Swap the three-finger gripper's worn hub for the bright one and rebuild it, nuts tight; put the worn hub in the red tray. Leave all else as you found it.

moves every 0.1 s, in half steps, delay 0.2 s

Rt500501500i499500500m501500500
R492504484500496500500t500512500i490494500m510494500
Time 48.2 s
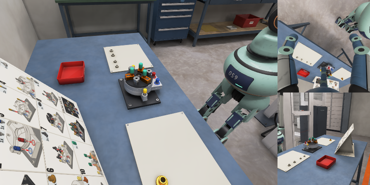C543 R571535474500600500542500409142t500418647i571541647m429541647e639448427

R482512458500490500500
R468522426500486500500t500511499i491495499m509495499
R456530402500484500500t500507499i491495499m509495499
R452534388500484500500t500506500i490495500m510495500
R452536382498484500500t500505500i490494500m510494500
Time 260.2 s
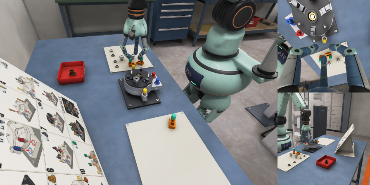C543 R504577399500600499415500553034t500475647i522512646m478513647e565454411

R492520616502400500500
R492520614502400500500
R492530602502404500500
R494540582502414500500
R496544548504448501500
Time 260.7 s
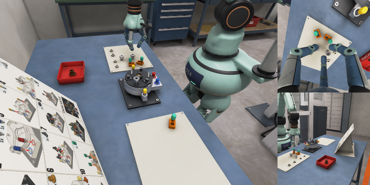C543 R502582430500600499407500464034t500475647i522512646m478513647e560455421

R499540520
R499524504
R500508500500500500500
R500502500
hold
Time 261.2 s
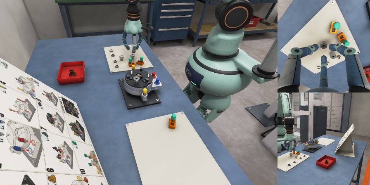C543 R501591439500600500423500437034t500475647i522512646m478513647e553460426

hold
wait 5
R498518502
R498534502
R498532502
R498526500
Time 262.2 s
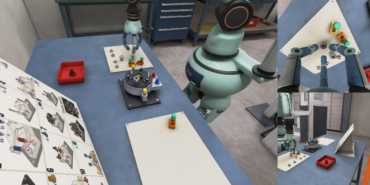C543 R501593439500600500423500437034t500475647i522512646m478513647e551461427

R500522500
R500520500
R500512500
hold
hold
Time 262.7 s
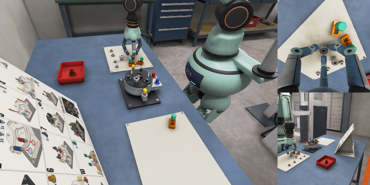C543 R500600439500600500423500437034t500475647i522512646m478513647e546465428

Rt500505500i496498500m504497500
hold
Rt500505500i496498500m504497500
Rt500505500i496498500m504498500
Rt500505500i496498500m504498500
Rt500506500i496498500m504498500
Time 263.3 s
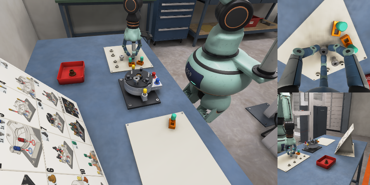C543 R500601439500600500423500437026t500479647i518511646m482510647e546465428

Rt500502499i499499499m501499499
Rt500507496i492495495m508495495
R500500500500496500500t500513493i484490491m516491491
R500488498500476500500t500517491i480488488m520488488
R501470494500452500500
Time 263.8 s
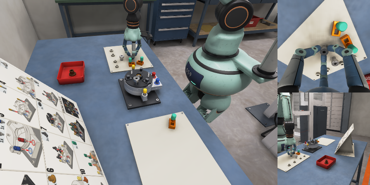C543 R500601439500600500423500437021t500482647i517510647m484509646e546465428

R508454475500424500500m519489489
R514448452500402500500
R522448421500392500500m519490489
R528454399500392500500
R531456390500390500500
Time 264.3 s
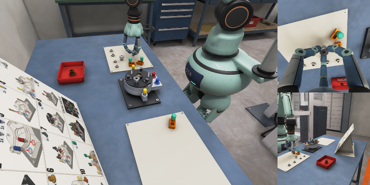C543 R502592434500600500467500405019t500484646i515510646m485508646e553460424

R532458388500392500500
R531458390498394498500
R529458389498394498500
R529460389498392500500
R529464391498394500500
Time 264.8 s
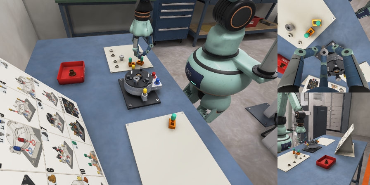C543 R511580405499600501563501423019t500484646i515510646m485509646e568452413

R527482403498394498500
R522504423498400498500
R512522455498438498500
R503528482
R501520496498498500500
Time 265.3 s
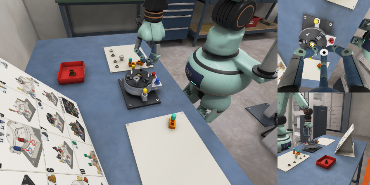C543 R519574378499600501599501511019t500484646i515510646m485509646e574451407

R500508500
hold
hold
hold
hold
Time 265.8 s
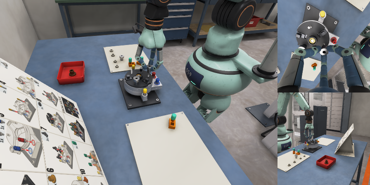C543 R519578376500600500598500520018t500484646i516509646m485509646e571452405

hold
R500506500
R498512500
R498514500
R500512500
R500512500
R500512500
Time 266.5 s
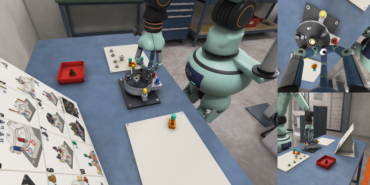C543 R519580376500600500598500520018t500484646i516509646m485509646e569453405

R500508500
hold
Rt500515493m518487489
hold
R500502500500508500500
R500502500500550500500
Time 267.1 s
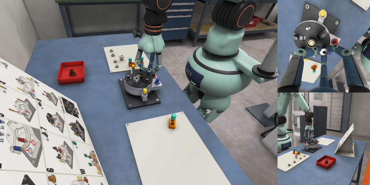C543 R519582376500600500598500520018t500484646i516509646m485509646e568453404

R498502502500594500500
R500502502500616500500
R500502500500620500500
R500502500500622500500
R500502500500620500500
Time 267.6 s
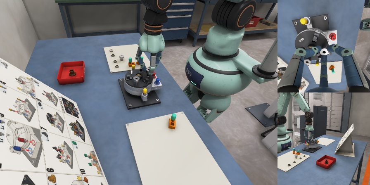C543 R519582376499600500588500453018t500484646i516509646m485509646e568453404

R500502500500620500500
R500502500500620500500
R500502500500620500500
R500502500498620500500
R500502500498620500500t500515492i480490489
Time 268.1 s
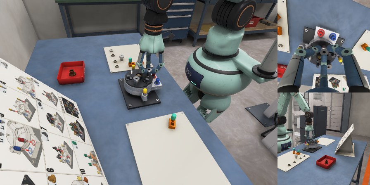C543 R519582376499600500496500400018t500484646i516509646m485509646e568453404

R500502498500622500500
R500502498500620500500
R500502498500620500500
R500502498500620500500
R500502498500622500500
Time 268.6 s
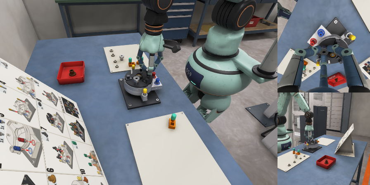C543 R519582376500600500408500460018t500484646i515509646m485509646e568453404

R498502498498620500500
R498502498500622500500
R498502498500622500500
R498502498500618502500
R498502500500622502500
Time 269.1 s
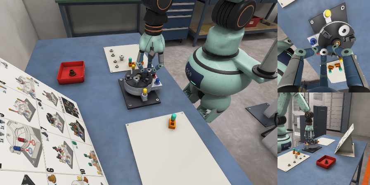C543 R519582376500600500424500565018t500484646i515509646m485509646e568453404

R498502500500622500500
R498502500500618500500
R498502500500612500500
R498502500500570500500
R498502500500528500500
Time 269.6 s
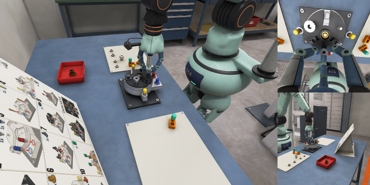C543 R519582376500600500524500597018t500484646i515509646m485509646e568453404

hold
hold
R498502500500498500500t500511495i486492493m515491492
Rt500504499i495497498m505497498
R500502500500496500500t500499500i501500500m499500500
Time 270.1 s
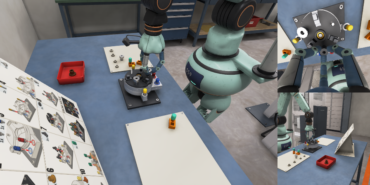C543 R519582376500600500545500590018t500484646i515509646m485509646e568453404

R500502500500488500500t500497500i503501500m498501500
R500502500500448500500t500495500i504502500m496502500
R500502500500406500500
R500500500500386500500
R500498500500384500500t500498500
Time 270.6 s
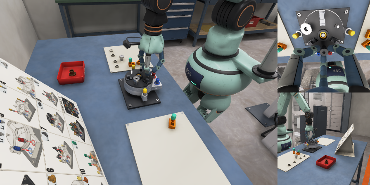C543 R519582376500600500517500598026t500480646i518511646m481510646e568454404

R500498500500382500500i501500500
R500498500500380500500t500498500m500501500
R500500500500380500500
R500500502500382500500
R500500502500382500500
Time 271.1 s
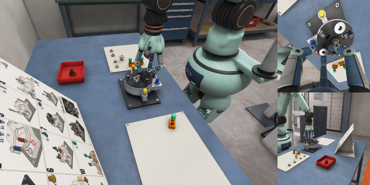C543 R519582376500600500420500560031t500477647i520512646m480511647e568453404

R500498500500384500500i501500500
R500500500500380500500
R500500500500380500500
R500500500500380500500
R500500500502380500500
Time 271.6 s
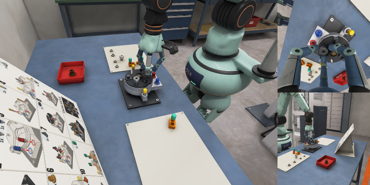C543 R519582376500600500410499455032t500476647i521512646m480512647e568453404

R500500500502380500500
R500500498500382500500
R500500500500384500500
R500500500500382500500
R500500500500382500500
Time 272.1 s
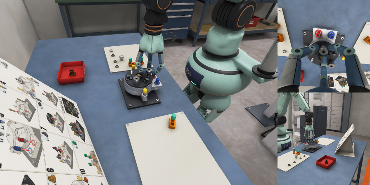C543 R519582376500600500501500400032t500476647i521512646m480512647e568453404

R500500500500380500500
R500500500502380500500
R500500500502380500500
R500500500500382500500
R500500500500388500500
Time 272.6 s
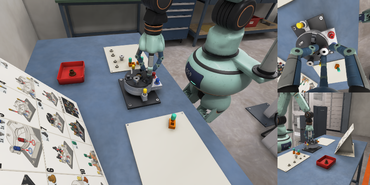C543 R519582376500600500590500457032t500476647i521512646m480512647e568453404

R500500500500432500500
R500500500500476500500
hold
hold
R500500500500502500500t500505500i496498500m504497500
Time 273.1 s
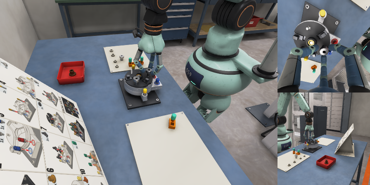C543 R519582376500600500598500520032t500476647i521512646m480512647e568453404

R500500500500504500500
Rt500505500
R500500500500504500500t500505500i496498500m504498500
Rt500505500i496498500m501500500
R500500500500510500500t500501500i499500500
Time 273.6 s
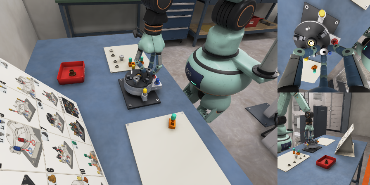C543 R519582376500600500598500518023t500481647i518510646m483510647e568453404

R500500500500552500500t500506497i492496496m509495496
R502502500500594500500t500511494i485491491m516490491
R502502500500616500500t500512494i484492491
R500500500500618500500t500513493i483492491m516489490
R500500500500620500500t500514492i481492490m518488489
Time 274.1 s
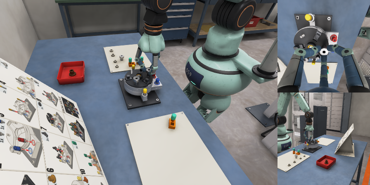C543 R519582376500600500596500470019t500483646i516508646m485509646e568453404

R500500500500616500500t500515492i480491489m518488488
R500500498500618500500
R500500498500620500500
R500498498500620500500
R500498498500618500500
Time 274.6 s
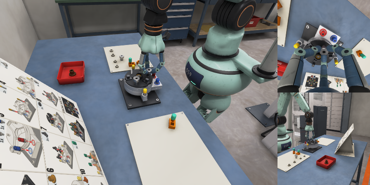C543 R519582376500600500515500401018t500483646i516508646m485509646e568453404

R500500498500618500500
R500500500500618502500
R498498500500618502500
R498498498498618500500
R498500498498620500500
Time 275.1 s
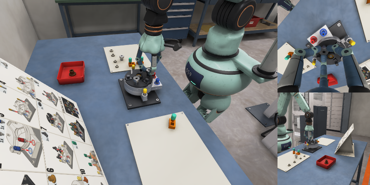C543 R519582376500600501419500442018t500483646i516508646m485508646e568453404

R498500500500618500500
R498498500500618500500
R498498500500620500500
R498500500500620502500
R498500500500616502500
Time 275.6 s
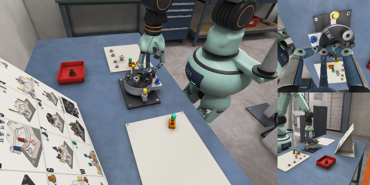C543 R519582376500600500412500548018t500483646i515508646m485508646e568453404

R498498500500620500500
R498498500500618500500
R498500500500618500500
R500500500500612500500
R500498500500568500500
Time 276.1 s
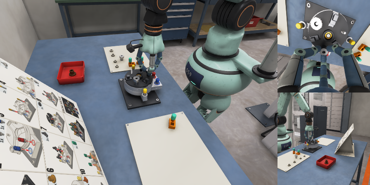C543 R519582376500600500504500600018t500483646i515508646m485508646e568454404

R500498500500526500500
hold
hold
Ri482492490m518488489
hold
hold
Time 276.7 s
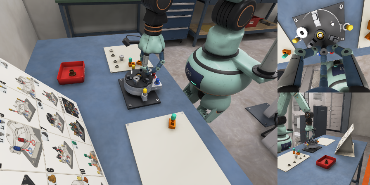C543 R519582376500600500545500589018t500483646i515509646m485508646e568453404

hold
hold
R500498500500498500500t500508496i490495495m510494495
Rt500501500i499500500m501500500
R500498500500498500500t500498500i502501500m498501500
R500498500500488500500t500496500i503502500m497502500
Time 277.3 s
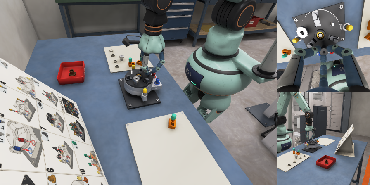C543 R519582376500600500544500590019t500483646i515509646m484508646e568453404

R500500500500448500500t500496499i503502499m497501499
R500500500500406500500t500497500i502501500
R500500500500386500500t500498500m498501500
R500500500500382500500t500498501i501500501
R500500500500380500500i501501501m499501501
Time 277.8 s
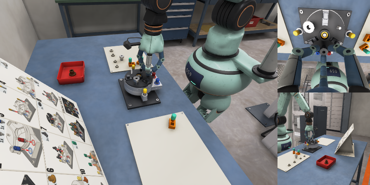C543 R519582376500600500507500600027t500479646i519511646m481510646e568453404

R500500500500380500500
R500500500500382500500t500499500i501500500m500501500
R500500500500380500500i501500500m500501500
R500500500500380500500
R500500500500382500500
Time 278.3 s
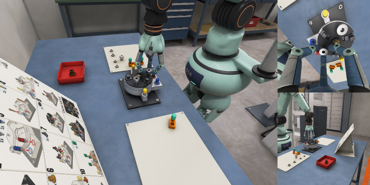C543 R519582376500600500414500552031t500477647i520512647m479511647e568453404

R500500502500382500500
R500500502500380500500
R500500500500382500500
R500500498500380500500
R500500500500384500500
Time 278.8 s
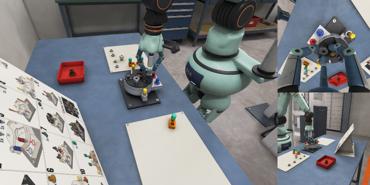C543 R519582376500600500416499445032t500476647i521512647m479512646e568453404

R500500500502382500500
R500500500502382500500
R500500500500380500500
R500500500500382500500
R500500500500382500500
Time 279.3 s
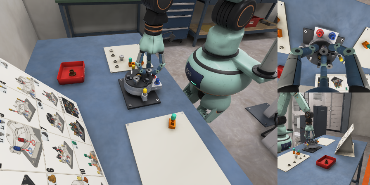C543 R519582376500600500513500401032t500476647i521512647m479512646e568453404

R500500500500380500500
R500500500500382500500
R500500500500384500500
R500500500500390500500
R500500500500430500500
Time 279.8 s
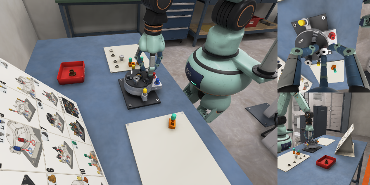C543 R519582376500600500595500467032t500476647i521512647m479512646e568453404

hold
hold
hold
R500500500500500500500
Rt500505500i496498500m504498500
R500500500500502500500
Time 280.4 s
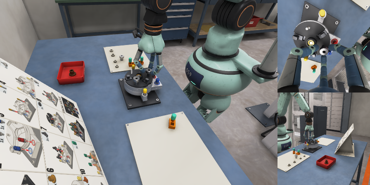C543 R519582376500600500598500520032t500476647i521512647m479512646e568453404

Rt500505500i495497500m504498500
R500500500500504500500t500505500i495497500m504497500
Rt500505500i499500500m504497500
R500500500500502500500t500502499i496498498m503498499
R500500500500512500500t500507496i490494494m509495495
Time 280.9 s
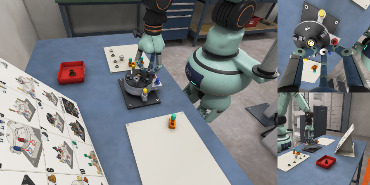C543 R519582376500600500598500518022t500482647i517510647m483510647e568453404

R502500500500552500500t500511494i484490491m515492491
R500500500500594500500i485491492
R500500500500612500500t500511495i484492492m514491492
R500498500500616500500t500513494i482492491m515490491
R500498500500618500500t500514493i480491489m516488490
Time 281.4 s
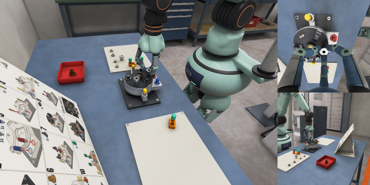C543 R519582376500600500595500470019t500483646i516508646m486510646e568453404

R500500500500620500500t500515492i479491488m517488489
R500500500500618500500
R500498500500618500500
R500498498500618500500
R500498498500620500500
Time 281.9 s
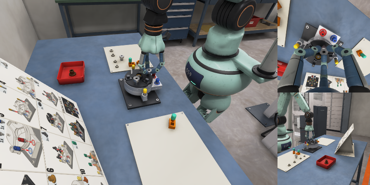C543 R519582376500600500516500401019t500483646i516508646m485509646e568453404

R500498500500620500500
R498498500500618500500
R498498500500618500500
R500498500500620500500
R500498500500620500500
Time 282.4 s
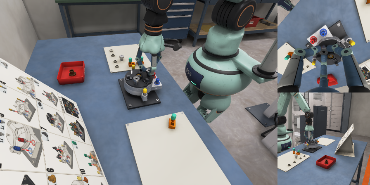C543 R519582376500600500418500442019t500483646i515508646m485509646e568453404

R498498500500618502500
R498498500500618502500
R500498500500618500500
R500500500498620500500
R500500500500616500500
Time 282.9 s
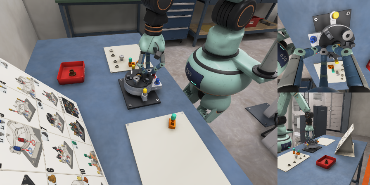C543 R519582376500600500412500548019t500483646i515508646m485509646e568453404

R500498500500620500500
R500498500500618500500
R500498500500620500500
R500498500500612500500
R500498500500568500500
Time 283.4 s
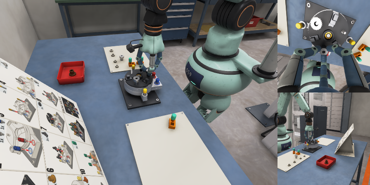C543 R519582376500600500504500600019t500483646i515508646m485509646e568454404

R500498500500526500500
Rt500513494i483493491m515489491
Rt500510495i486495493m512491493
Rt500508496i489496495m509493495
R500498500502498500500t500503499i496498499m504498499
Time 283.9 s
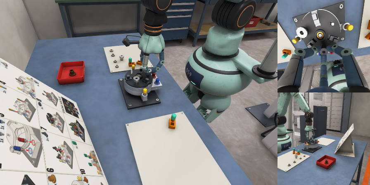C543 R519582376500600500545500589019t500483646i515509646m485509646e568454404

Rt500499500i501500500m500501500
R500500500500496500500t500497500i503501500m498502500
R500500500500488500500t500496499i504502499m497502499
R500500500500448500500
R500500500500406500500t500498500i502501500
